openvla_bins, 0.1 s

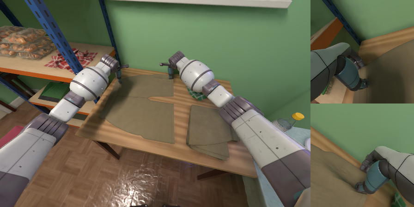R 129 -238 942, 0 58 81, 10 -81 58, 45, tips 22 25 154, 30 91 155, 6 91 154. L -291 -200 905, -2 59 81, 31 77 -56, 45, tips 21 -25 153, 30 -91 155, 6 -91 154. Base. Head 0 52. Camera 1386, 0 -62 -78

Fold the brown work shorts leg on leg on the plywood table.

128 129 129 128 128 128 98 128 128 128 128 128 128 128 128 128 128 129 129 128 128 128 95 128 128 128 128 128 128 128 128 128 128 128 128 128 128
